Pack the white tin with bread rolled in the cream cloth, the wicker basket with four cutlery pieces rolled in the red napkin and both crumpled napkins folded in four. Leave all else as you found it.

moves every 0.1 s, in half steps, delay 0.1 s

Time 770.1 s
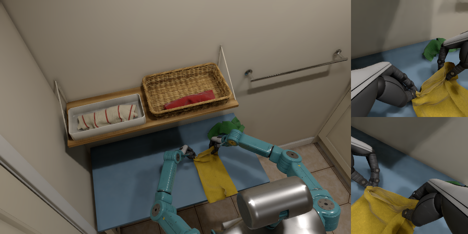C552 R541840446474591468467522592000t515542623i521556626m504555624e623786399 L514840438561579492512481403000t515455622i522443626m504446624e475800346

R501498504t500487502i500508500m500509501 L499500502t499515502i499496499m500491501
R499500504t500493501i500505500m500504500 L499500502t500508501i500496500m500496501
R498500501t500492500i500507500m500507500 Lt500505500i500495500m500496500
R498500501t500499500i500502500m500502500 L498498501t500502500m500498500
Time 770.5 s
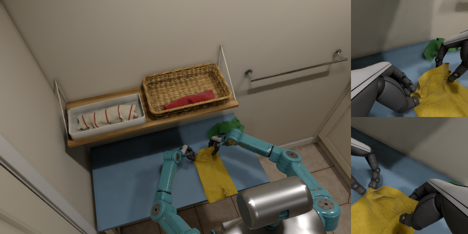C552 R541840447474591468467522592019t515530624i521563625m504564625e623786399 L514840438561579492513481403014t515468624i521439625m504439625e475800347

R498500501t500497500i500504500m500504500 L492494500i500497500m500498500
R499498504t500498500 L486490498
L476484495
R499498502 L471482494
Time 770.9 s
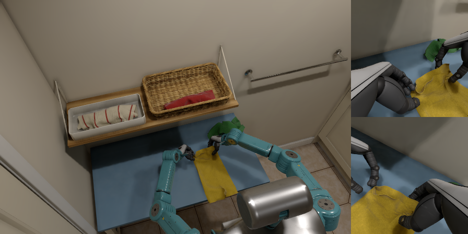C552 R541840448474591468467522592023t515528624i521566625m504566625e622785399 L511838438561579492513481403017t515469624i521437625m504437625e474800346

L478486496
hold
hold
hold
R502498507t500498500i500501500m500501500 L502490492503506505500t500502500i500499500m500499500
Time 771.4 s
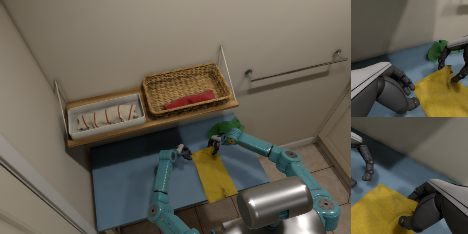C552 R541839448474591468467522592024t515528624i521566625m504566625e622785399 L508836438561579492512481403017t515469624i521437625m504437625e472799345

R506498514t500497500i500502500m500502500 L503478482507512512500m500498500
R510496517 L505472476510516515500
R512496518i500502500m500502500 L506472477510516515500t500502500i500498500m500498500
R514494516 L506472477510516515500
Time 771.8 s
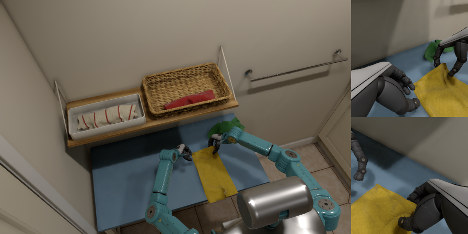C552 R542839450474591468467522592028t515525624i521568625m504568625e621785399 L509832434554584492505487401020t515471624i521436625m504435625e468798343

R515492514t500499500 L506470477510516517500t500502500m500498500
R516490511501498498500 L507470475510518517500e478484490
R519486507502496499500t500499500i500501500m500501500 L508472473508518515500i500499500
R523480508505494497500 L510478470509520513500
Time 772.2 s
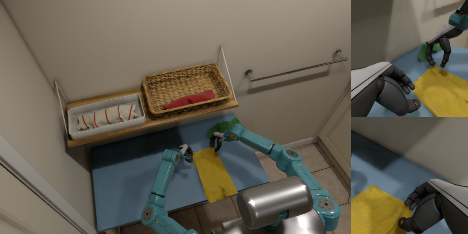C552 R545837453475591468466522591030t515525624i521569625m504569625e623783400 L510826429542591493494495400024t515473624i521434625m504433625e464795340

R526474509507492496500e527482508 L512484470509520513500t500501500i500499500m500499500
R525470507510490494500 L513490468509522511500
R521470506512488495500 L513496466508524508500i500499500m500499500
R513478504514484496500 L516498465509524507500t501501500
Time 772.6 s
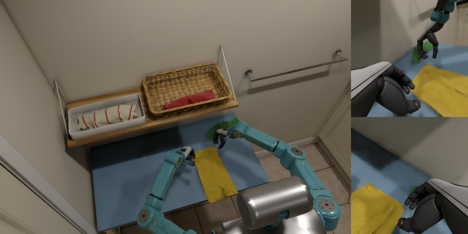C552 R551832455479594473461518590031t515524624i521570625m504570625e629780401 L512823422533594494480500402025t515473624i521433625m504432625e461795337

R508488502514482496500 L516500465508524508500i500499500m500499500
R502494499514482496500 L520500464510526509500t500501500
R499498498514480496500 L523500463510526509500t500501500i500499500
R497500497514478496500 L525500463509526507500
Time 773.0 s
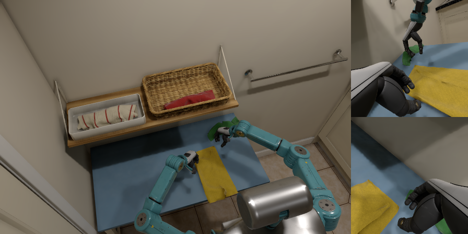C552 R552829455486597480450510586031t515524624i521570625m504570625e631779402 L515823415526597495462505408027t515474624i521432625m504432625e459795333

R497500495514476494500 L527502464509528507500t500501500m500499500
R499500496516472494500 L529502462508528508500
R497498495516470494500 L531502463508528508500t500501500i500499500
R496500493516468496500 L531504463506526508500
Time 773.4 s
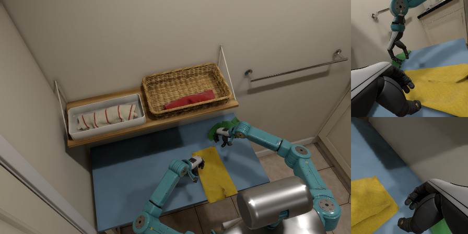C552 R552829455493599489435503576031t515524624i521570625m504570625e632779402 L521824407519598497444508417029t515475624i521431625m504431625e458796332

R496500493516468496500 L532506465506526508500
R494502490518466495500 L534506466506526508500
R493502490518466495500 L536504466507526506500t500501500m500499500
R493502490516466494500e502494501 L536506468505524505500
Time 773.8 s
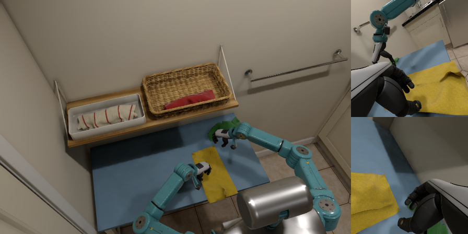C552 R551829453498600502417497555031t515524624i521570625m504570625e633780401 L529825399512599499427509432030t515476624i521431625m504430625e458797331

R493502490516464496500e501494502 L535506470502522507500
R491500489516464496500 L535506472502522507500
R491502489516466494500 L535508472503522505500
R489500489516466494500 L534508474503520505500
